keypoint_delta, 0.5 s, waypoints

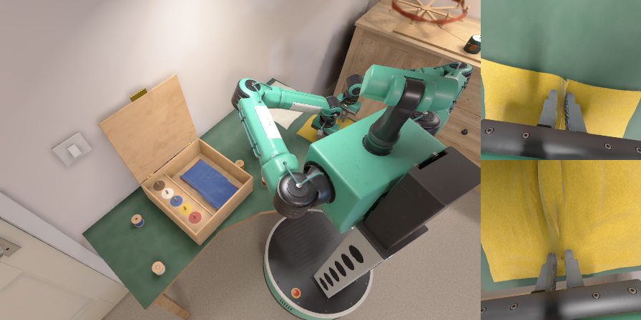R 482 1005 951, 0 100 0, -76 0 65, 13. L 354 1005 815, 0 100 0, -76 0 65, 12. Base. Camera 1019, -2 82 58, 100 2 0

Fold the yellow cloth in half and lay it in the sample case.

R500502501495500504506500494 L500502500504500496494500504 B500500500
